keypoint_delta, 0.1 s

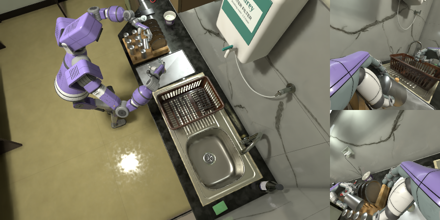R -102 1194 804, -46 38 80, 88 8 46, 68, tips 15 5 125, 24 88 126, 6 88 125, -10 40 66. L -178 1230 1032, 11 62 -78, -97 23 5, 40, tips 14 -17 124, 24 -72 125, 6 -72 125, -10 -43 56. Base. Camera 2293, -2 94 35, 100 2 0

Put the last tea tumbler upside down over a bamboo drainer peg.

R500500500500500500500500500t500499500i500500500m500500500r500500500 L492496482501522527471529518t501485497i499507499m500507498r500500500 B500500500
